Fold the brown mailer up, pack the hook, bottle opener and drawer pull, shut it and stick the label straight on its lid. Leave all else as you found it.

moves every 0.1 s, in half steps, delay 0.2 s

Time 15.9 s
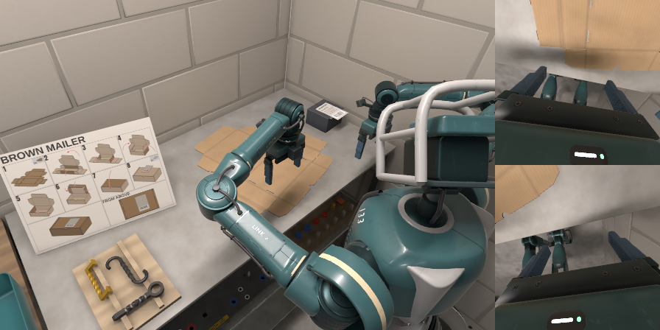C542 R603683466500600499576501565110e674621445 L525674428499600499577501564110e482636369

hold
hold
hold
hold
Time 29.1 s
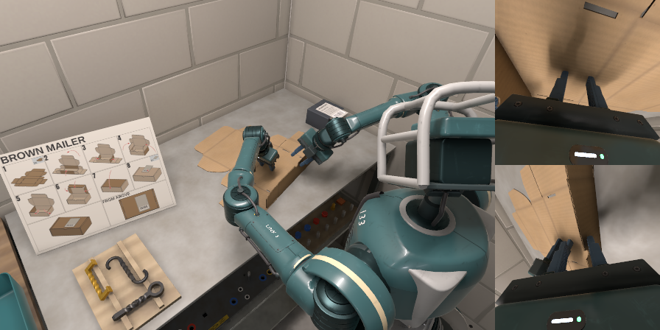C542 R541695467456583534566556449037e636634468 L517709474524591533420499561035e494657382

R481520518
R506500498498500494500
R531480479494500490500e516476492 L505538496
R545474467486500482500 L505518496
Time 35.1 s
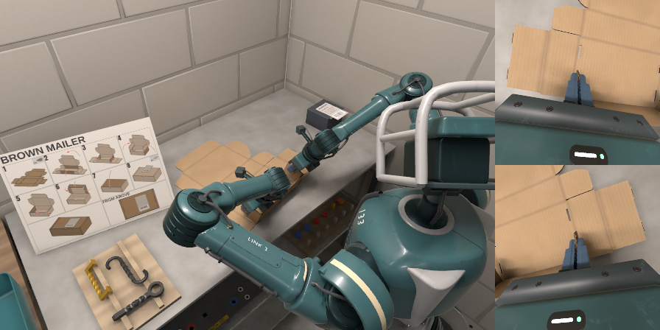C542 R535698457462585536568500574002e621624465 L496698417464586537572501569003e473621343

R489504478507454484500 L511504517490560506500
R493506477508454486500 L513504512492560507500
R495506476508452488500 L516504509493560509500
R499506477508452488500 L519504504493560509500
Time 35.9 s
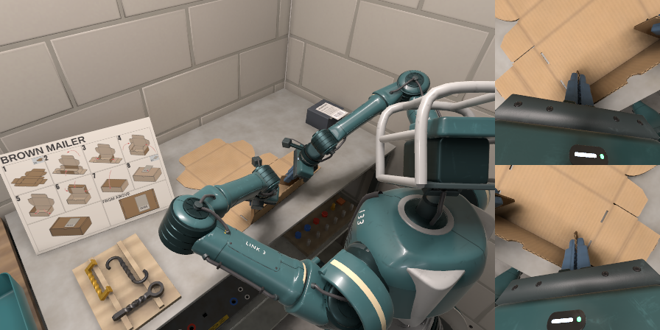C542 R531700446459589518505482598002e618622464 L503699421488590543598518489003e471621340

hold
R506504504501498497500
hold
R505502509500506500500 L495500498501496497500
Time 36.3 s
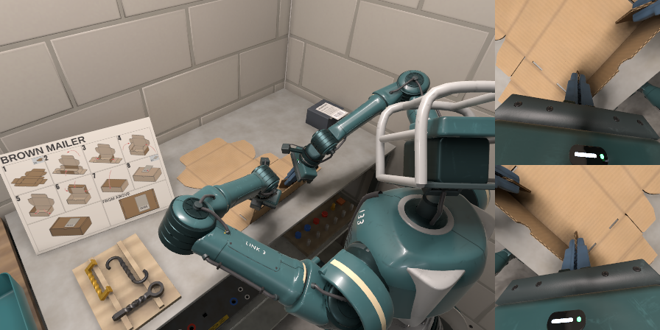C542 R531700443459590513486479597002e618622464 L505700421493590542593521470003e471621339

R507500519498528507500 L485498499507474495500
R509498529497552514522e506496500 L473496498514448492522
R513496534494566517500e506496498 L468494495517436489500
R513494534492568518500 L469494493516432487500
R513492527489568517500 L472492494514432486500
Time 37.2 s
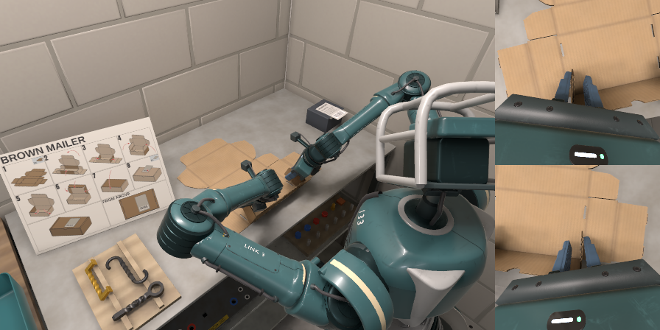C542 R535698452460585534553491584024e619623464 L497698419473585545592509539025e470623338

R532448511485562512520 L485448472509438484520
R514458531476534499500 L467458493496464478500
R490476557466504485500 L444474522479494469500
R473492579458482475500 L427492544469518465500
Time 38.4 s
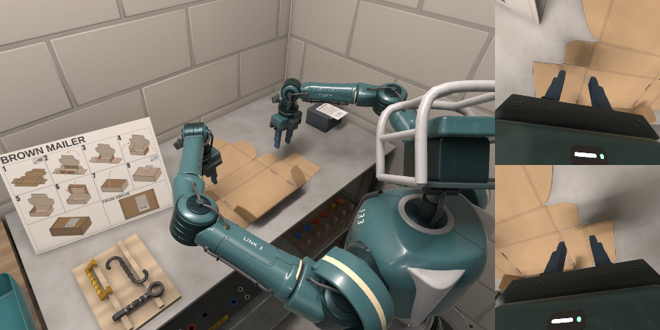C542 R528692485494600494576509564044e603634465 L465691431506600505576492565045e472634354

hold
R499498503502500499500
R499500503
hold
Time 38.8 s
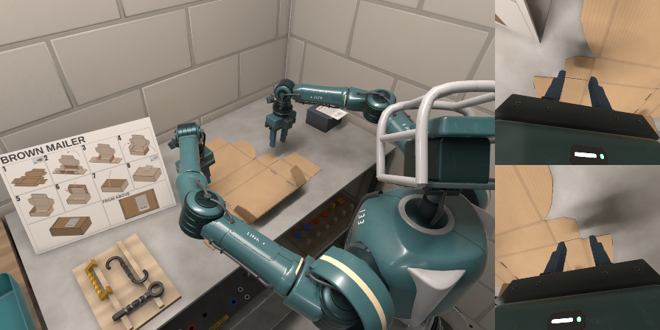C542 R526695490494600495576508564044e599637464 L461694434506600505576493564045e474637359

hold
R495516498 L498516494500498500500
R490532495500498500500 L498532488
R487540494500496500500 L496540484500496500500
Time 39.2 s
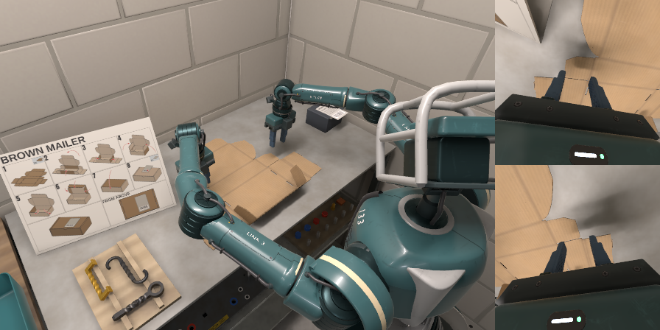C542 R526695490494600495576507565044e598637464 L460694434505600505576493564045e474637359

R486538497500494500500 L497538486500496500500
R489538498 L496538489500496500500e494508490
R490540497500496500500e488514496 L496540491500496500500
R492540497 L498540494
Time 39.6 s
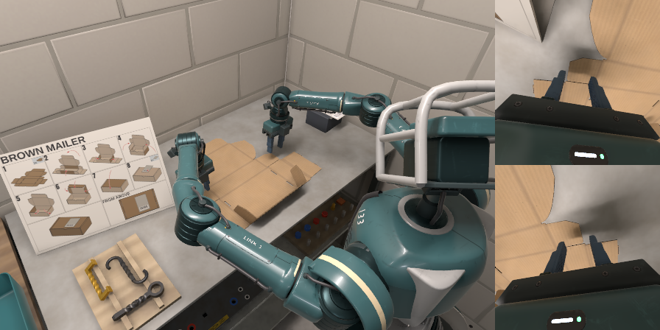C542 R523702489494600495574508566044e596641464 L460701432505600505575493566045e472640356

R494536496 L501538497
R493524494 L506524504
R489508489 L511506513
R483506485500500500500 L517506517
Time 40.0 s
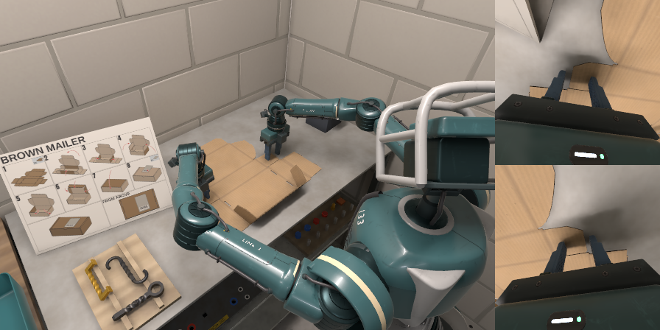C542 R521710488495600495573507568044e593644463 L459710430505600505573493568045e471642355

R480506482 L520506518
R484506487
L510504509
hold
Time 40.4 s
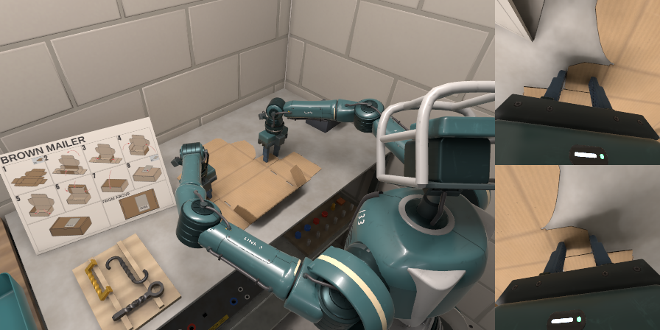C542 R520711487496600496573506568046e591644462 L461710432504600504573495568046e472643357

hold
R489500489500500500500 L513500510499500498500
R487494488501500497500 L514494514498500501500
R486490486506500493500 L517488515494502507500
R483486485509500490500 L518484514491502510500
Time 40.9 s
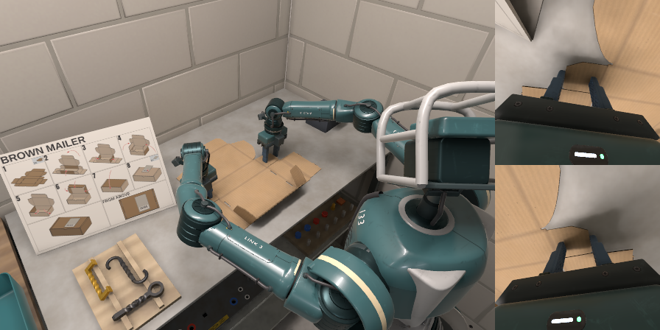C542 R520710487497600497574504568046e591644462 L461710432503600503573496568046e473642358

R483482483512498487507 L518482514488502513506
R482482481514498486500 L519484516486502514500
R481484479514498486500 L522484517487502516500
R481486479514500486500 L522484517487502516500
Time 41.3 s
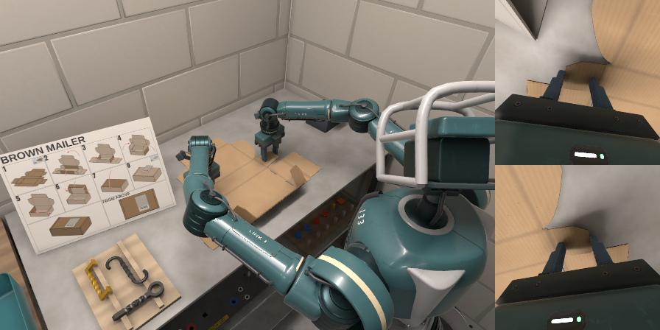C542 R519708487506600506574491567048e586642458 L461707433494600494573509568047e476640363

R481488479512500487500 L522488517488502513500
R485492482508500488500 L518492514491502510500
R499502496494498502500 L504502500504502494500
R515514511480498521500 L489514487517500478500
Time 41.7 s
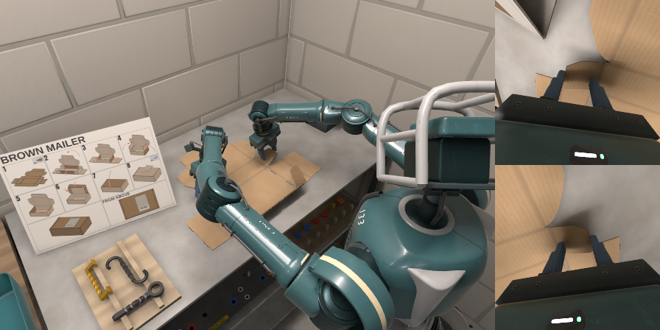C542 R518704485519596519571473565048e578640453 L463703434480596482570527566047e483638371

R519522516473500530500 L482522481525500471500
R519524516473502530500 L483522485527500470500
R510524509473500530500 L492524490527500470500
R503522503474500527500 L497522499526500473500
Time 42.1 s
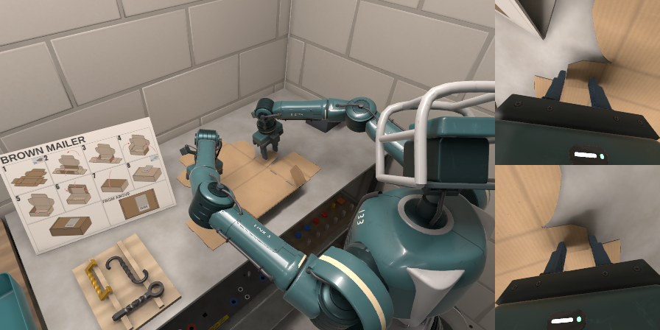C542 R520705487510599510573486567045e585640458 L461705432489599490573515567044e478638364

R491512493480500521500 L510512509520500479500
R483500483487500516500 L517498515515500483500
R480476482484500519500 L519474516516500481500
R483454483478500526500 L517454517522500474500e490494474
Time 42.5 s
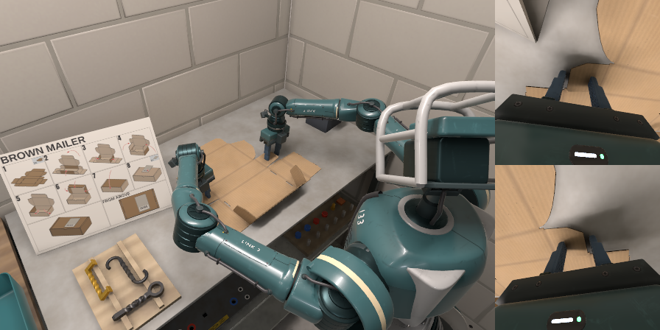C542 R520710487491599492573512567045e594645463 L460709432508599508573489567044e471643354

R475446475473498530500 L526444522527500470500
R469450471473498530500 L531448529527500470500
R461458466476500527500e508504503 L537458535524500473500
R454466458479500523500e497502499 L546468540520500479500
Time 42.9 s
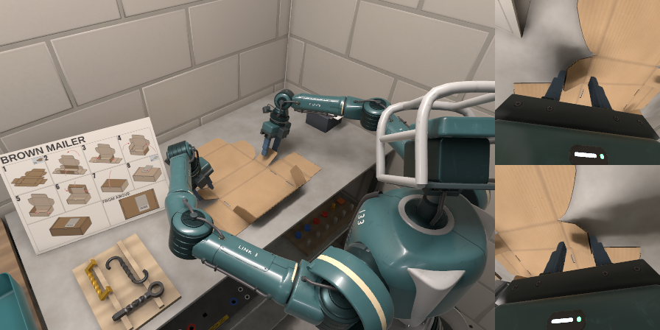C542 R517702484476594478569533564045e599646465 L464701435524594522569467564044e468643350

R450486453484500515500 L552486546514500486500
R448506456490500508500 L550506547509500490500
R454524458 L545524543
R461536466 L537534535
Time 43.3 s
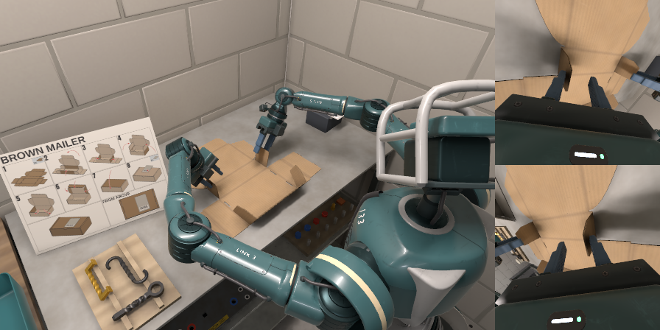C542 R508695476461585465563552558045e598647465 L473694443538585535563448558044e468645350

R473538476502500499500 L527540524498500501500
R484532487503500497500 L514532514497500503500
R507494508509500490500 L491494493492500512500
R530458527517500483500 L470458473484500519500
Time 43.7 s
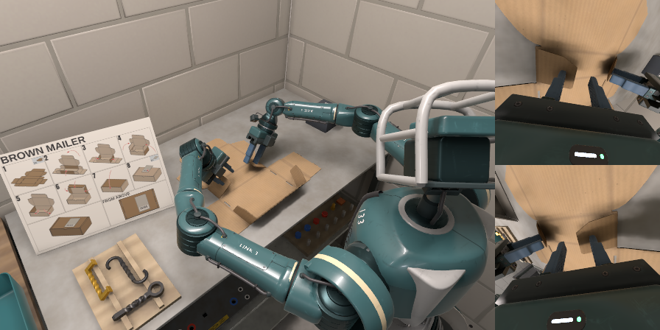C542 R500701468461584463562554557045e592650463 L481700451540584536562446557044e471649357

R545448538524500478500 L457450461479500523500
R549466543524500473510 L455466455476500527510
R553478548525502471500 L449478451474500527500
R562480549526500473500 L445480442474500527500
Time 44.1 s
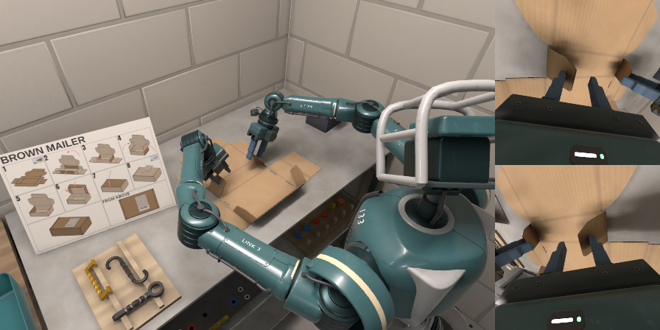C542 R504696472470592473567540562045e592644462 L477695446529592528567460562044e472642357

R587488537521500477500e547462512 L455490417477500524500e488462459
R610502524516500481500e582464524 L467502393481500518500e475466424
R619512507510500487500 L481512381489500511500
R617516497506500493500 L491516383493500505500
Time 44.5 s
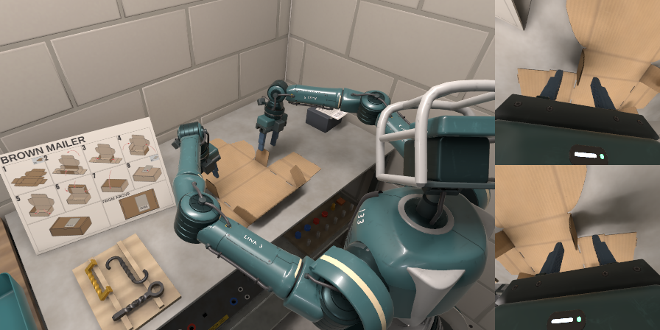C542 R518692482488599490573516567055e596636463 L466691433511599511573485567054e472634353

R616520494 L497522383496500501500
R609520492501500497500 L498520391498500501500
R569514495 L500512429
R525504497 L501504476
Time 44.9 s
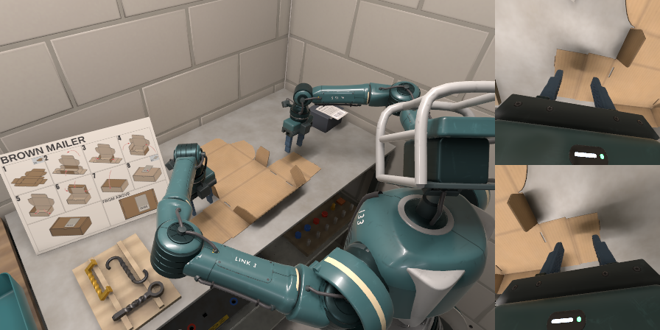C542 R543695483494600496573507568055e620633468 L463695409505600505573493568054e465632331

hold
L501502502
R499504498 L500502500
R498520501 L499518498
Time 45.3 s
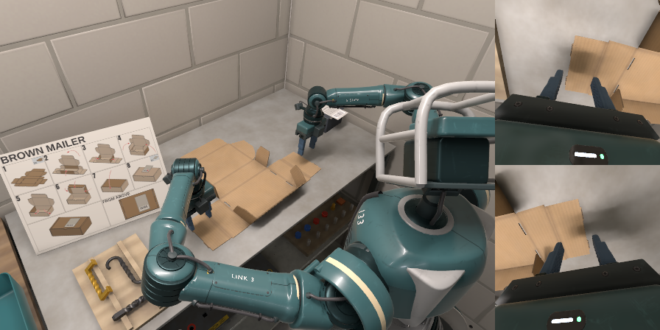C542 R552697482495600496573506568055e628634468 L463696400504600505573494568054e464633322

R498536501 L498536501
R498544501 L498546501
R497546499e493512503 L498546501e498510507
R497546499e493512503 L500546500
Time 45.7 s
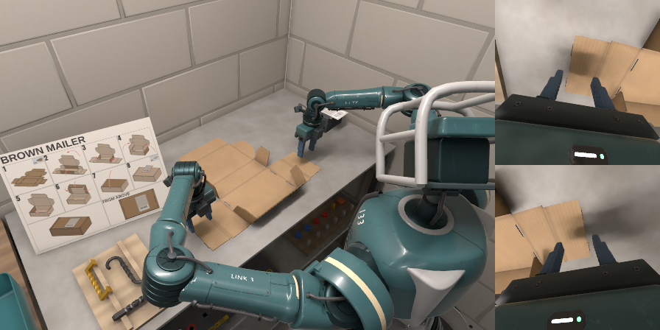C542 R552701482495600496573506568055e628635469 L463700400505600505573494568054e464635323

R497542497e493512503 L503542501
R495526493 L506528504
R490508491 L510510509
R484508487 L514508514
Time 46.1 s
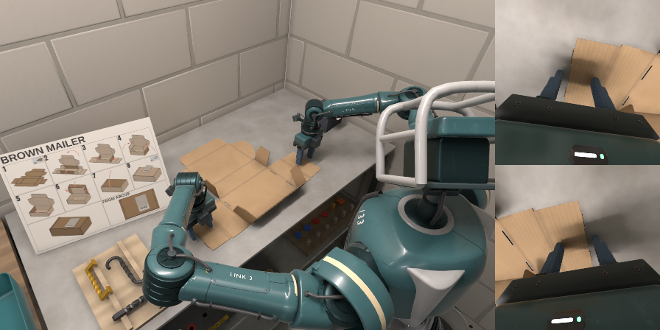C542 R552710482495600496573506568055e626638469 L463709400505600504573494568054e463637324

R483506485 L519508516
R487506488 L516506513501500497500
L510506509
hold
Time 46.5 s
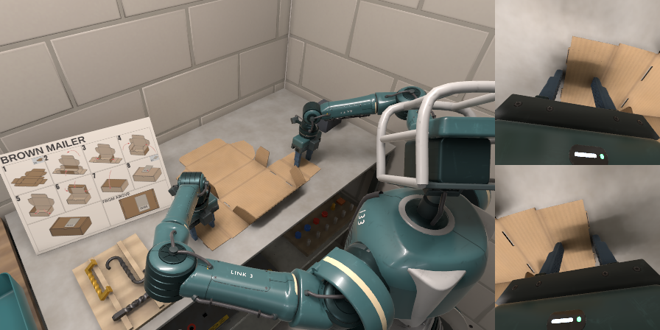C542 R550710480496600497574505568056e624638469 L464710401503600503573496568056e463637326

hold
R493500494500500500500 L507498506501500497500
R493492492501500497500 L507492508498500501500
R490486491504500494500 L510484509496500506500
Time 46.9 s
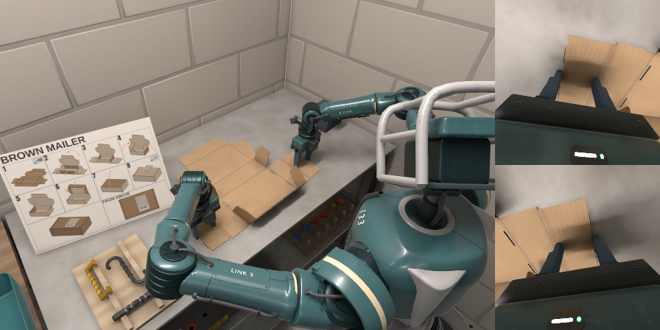C542 R549710480496600497574505568056e624638469 L465710402503600503573496568055e463637327

R488480492508500493500 L511478511493500509500
R487480488511500489500 L513480512490502513500
R484482487514500486500 L516482513488502513500
R483482485515500483500 L517484515486500514500
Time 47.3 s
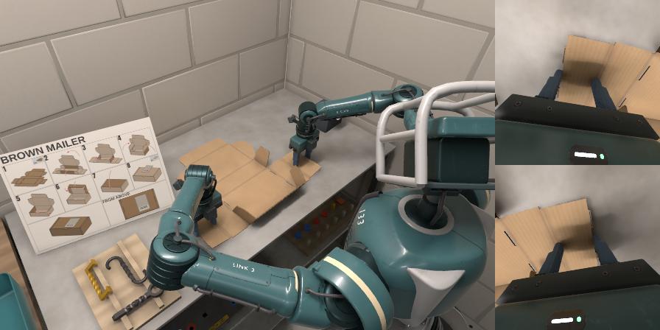C542 R549708480503600503574496567057e621636468 L465707402496600497573505568056e464635330

R483482483515500483506 L517484515487500516507
R483486483513498484500 L517488515485502517500
R483490483513498484500 L519488516485502517500
R483492483515500483500 L517490517485500517500
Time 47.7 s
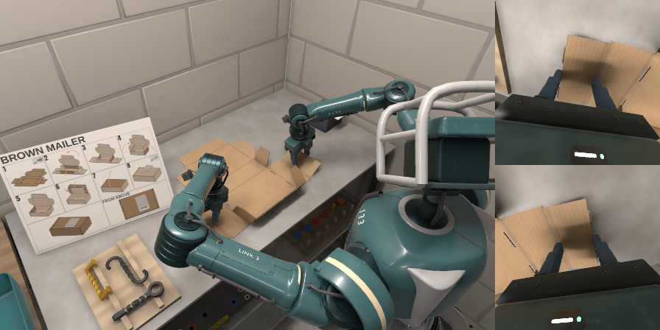C542 R548704478519597518571474565057e610630465 L467703403481597483571526566057e468630341

R484494487513500489500 L513494512488500513500
R499502498494500507500 L500504500504500494500
R513514512476500527500 L487512488522502474500
R520522518468500534500e587520526 L480520482533500464500
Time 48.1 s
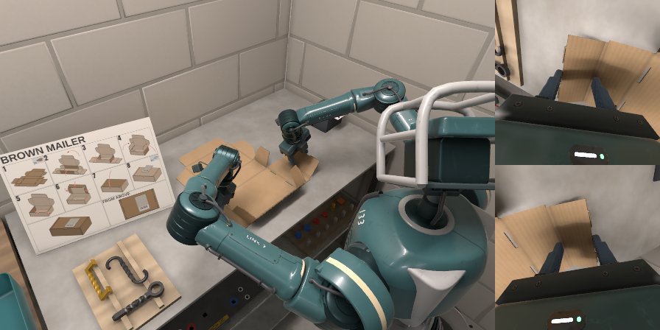C542 R546701477528592527568461562056e603628463 L468701405471592474567539563056e472627349

R520524518468500534510e583528521 L483522483534500465510
R514528514470500533500 L487528488532500466500e476534421
R507530508472500532500 L493528494529500469496
R494518496479500523490 L504518505519498478500
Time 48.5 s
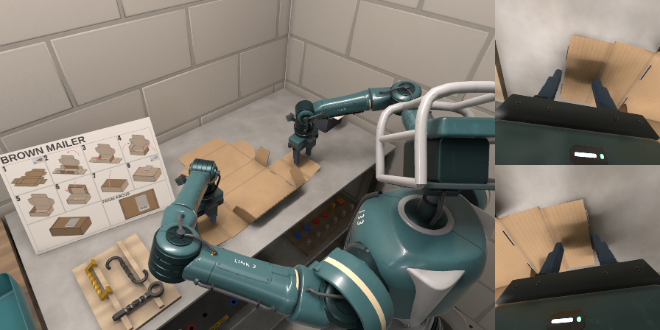C542 R550706480505600505573493568061e618632467 L464705401495600495573507567063e465633332

R485502484486500514500 L516502513512500487500
R483482483487500516500 L517482517515500483500
R486466486481500522500 L514464514521500477500
R483456485476500527500 L517454515524500473500
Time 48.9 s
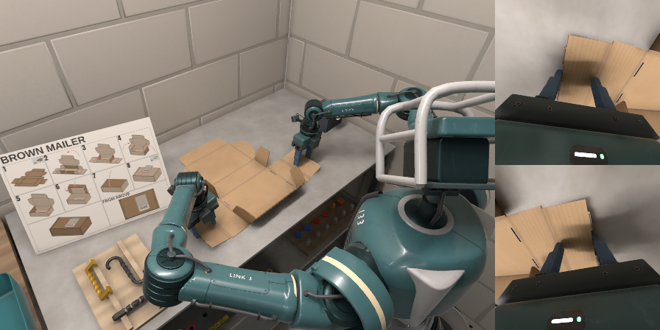C542 R549709480490599491573513567056e626638469 L465708402509599509573487567056e463638324

R483456485474498527500 L517454517525500475500
R486458486477500524500 L514456514523500476500
R486456486482500520500 L513456512520500479500
R485456484487500516500 L514458514515500483500
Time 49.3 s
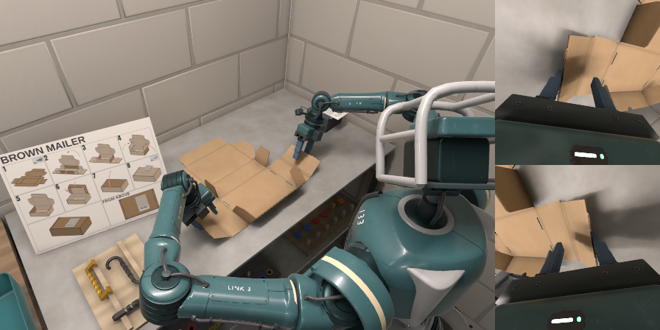C542 R546699477473593475568537563055e632641469 L468699405526593525568464563055e462640317

R486460486490500513460 L514462514510500487460e501492497
R493474492492500507460 L509474507506500493460
R497488499497500503460 L503488501501500497460
R501498504500500500460 L497494499500500500460
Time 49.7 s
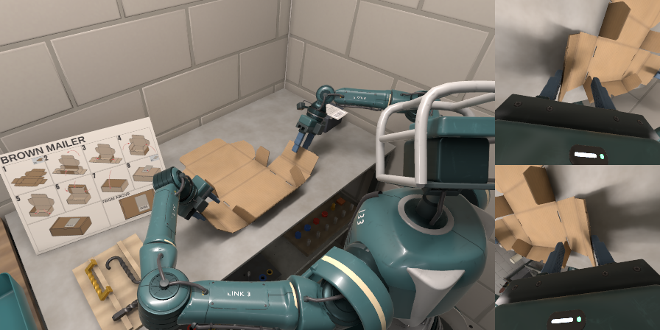C542 R544690474463587466563550559042e636641469 L471690407536587534564450559046e463640314

R503498503500500500467 L497496497500500500463
R503496503 L497496497
R503496503 L497496497
R503496503 L497496497
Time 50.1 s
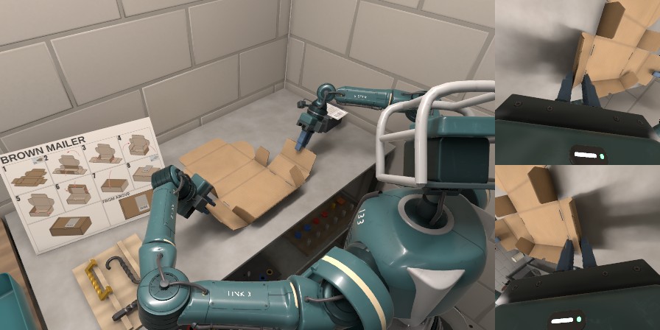C542 R544690475463586466563550559011e636641469 L470689407537587534564450559014e463640314

R500494500501500497500 L500494500
R486478486507500491500 L514478514493500509500
R468462472515500483500e455452494 L531462529484500519500
R457458461521500477500 L543460539479500523500
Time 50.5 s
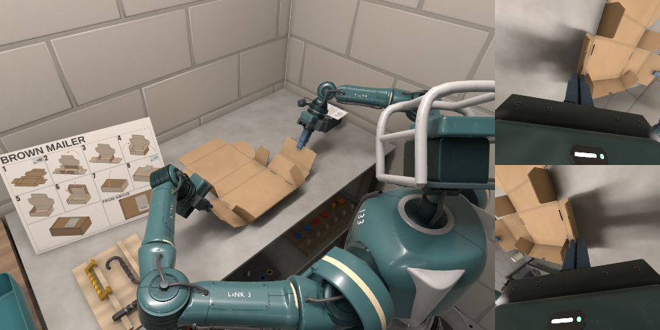C542 R544688475464587467564549559002e636641469 L470688406536587533564451559002e463640314

R453466456524502473500 L549468543476500527500
R450478453526502473500 L550478547476500527500
R448486454524500473500 L553486548476500527500e540446596
R445496453524500473500 L553498548476500527500
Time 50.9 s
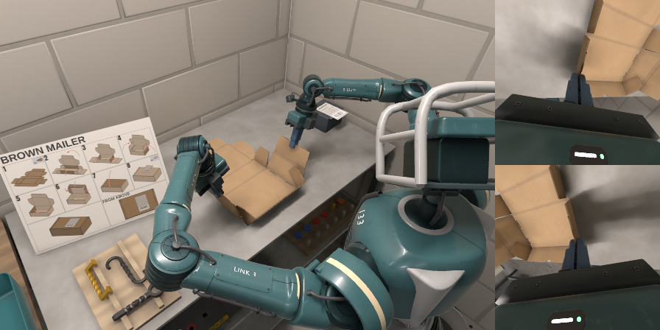C542 R536681467481596482571526565002e623630467 L479680414519597518571474565002e465630327

R451504457521502477500 L546502542479500523500
R485508489503502497500 L513504512497500503500
R524506523485500517524 L477502479515500483524
R545506543474502527500 L457502461526500473500
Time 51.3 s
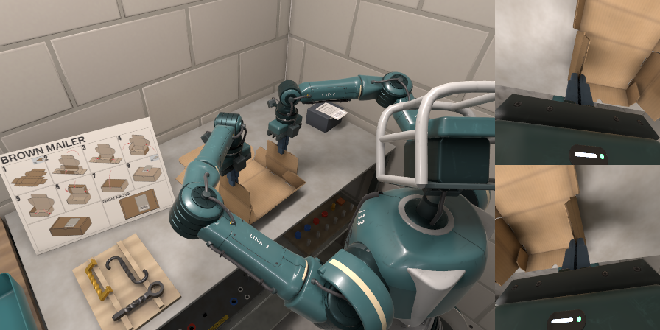C542 R526680458498600499573502568002e604622460 L488679423501600501573498568002e474621347

R547510544472502528500e595536529 L454506458525500471500
R547508544476500527500e590536521 L451506457524500473500
R546504542479500523512 L454504458521500477510
R536482531 L467482470
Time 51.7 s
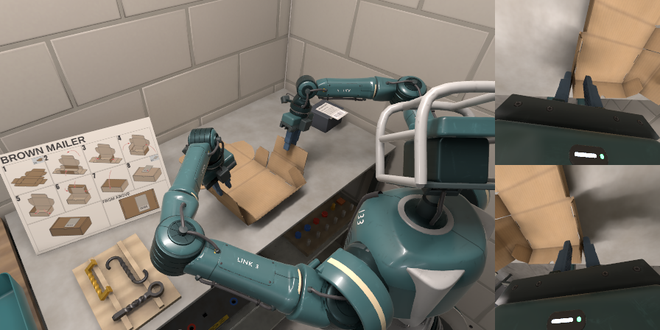C542 R535681467480596482571527565026e618628466 L480680415519597518571474565026e467627332

R519456516502500499500 L482456486498500501500
R496436495514500486500 L504436505487500516500e519450531
R480436482521500477500 L522436517479500523500
R481458484516500481500 L519458516483500517500
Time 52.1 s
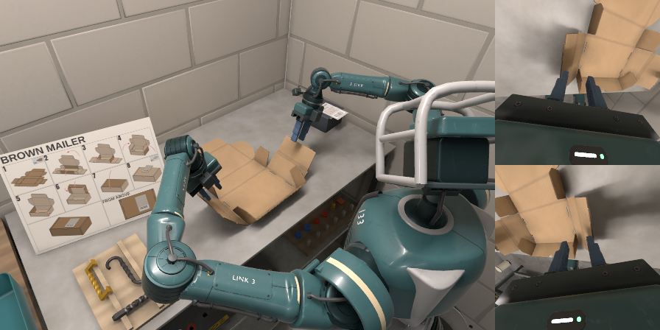C542 R541675472475594477569534564035e629631467 L474674410525594523569466564034e465631322

R491484493
hold
L500500500
R499500498498504501540 L498502507501500502500
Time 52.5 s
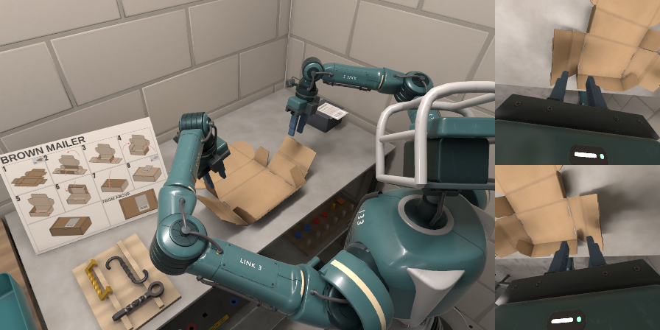C542 R538668469485598486572521566035e620623464 L477667412515598514572479566034e469623330

R489504489495526498540 L484512541498500511500
R481506479490548495540e489486494 L466524578495498521500
R475508475487560494533 L459530598495498526500
R477508475484564493500 L458532596498498527500
R476508473484562493500 L462544584499498524500
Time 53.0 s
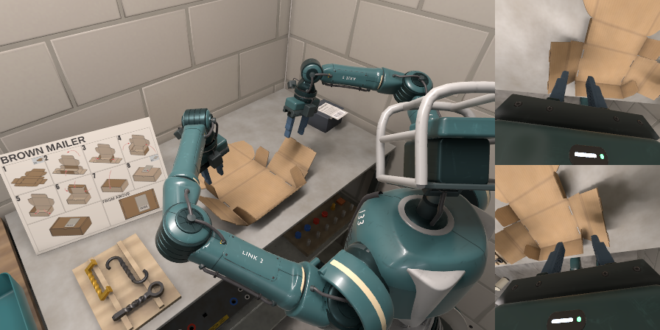C542 R536668467484598485583522552056e619622464 L473669420508599513573486567034e471622339

R475506473485562495500 L466560567498498518500
R475506473487562494500 L474578542500500511500e514532546
R476506473487562494500 L482584524
R476506473485562495500e487480488 L488574513
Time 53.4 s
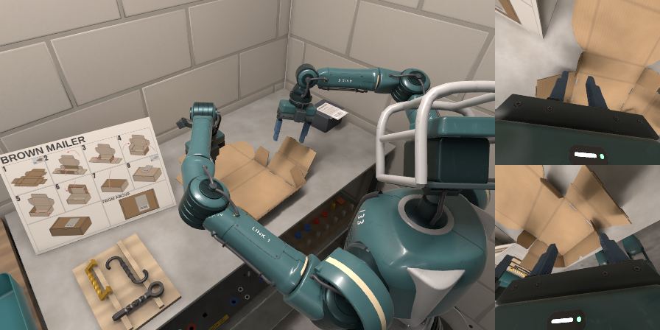C542 R531670461481597483598520507080e616620463 L465679438493599510573499568034e477626358

R475506475485564495500 L492562507
R475510475487564494500 L495554504
R475516473487560494500 L497550503
R469536471487552494500 L499532503
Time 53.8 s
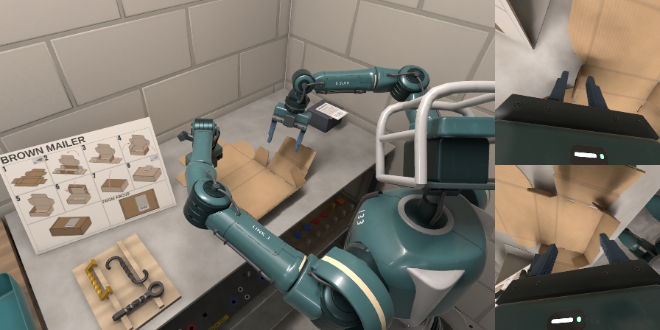C542 R526671456478596483591514461080e613617460 L463694442491599510573500568034e477633362

R467560470490542495500
R468580472495524498500
R472588479e464522501
R482586486
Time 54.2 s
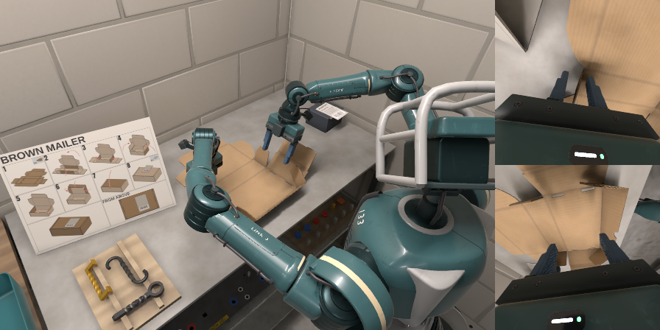C542 R519681449476596484568505427080e606617459 L462701442491599510573500568034e477637362

R487580490
R493574494
R497570497
R497558499
